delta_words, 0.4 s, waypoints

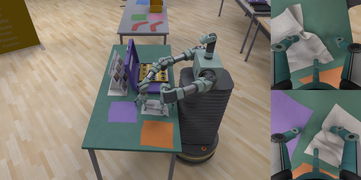R 14 1337 1319, -7 100 1, 99 7 -8, 90, tips 0 -53 147, 46 26 147, -46 27 146. L 216 1336 1275, 6 100 0, 100 -6 -7, 102, tips 0 60 147, 51 -29 147, -50 -28 147. Base. Camera 1354, -2 66 75, 100 4 0

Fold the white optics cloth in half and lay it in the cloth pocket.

R left 3 down 2 tipaway 0 close 1t500500500i498497500m500500500 L right 1 down 2 tipaway 0 open 5t500500500i505501499m496497499 B500500500
